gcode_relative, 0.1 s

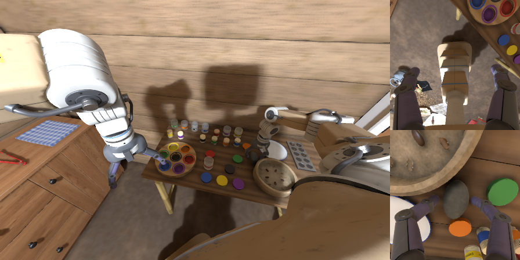R 301 -600 32, 0 0 -100, 61 79 0, 56, tips 0 -37 146, 0 36 146. L 348 -16 320, 0 0 -100, 0 -100 0, 126, tips 0 75 146, 0 -74 147. Base. Head -32 42. Camera 87 -49 676, 63 -39 -67, -53 -85 0

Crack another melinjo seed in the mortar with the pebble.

T1 G91 G1 X0.0 Y0.0 Z0.0 A0.0 B0.0 C0.0 S47.8
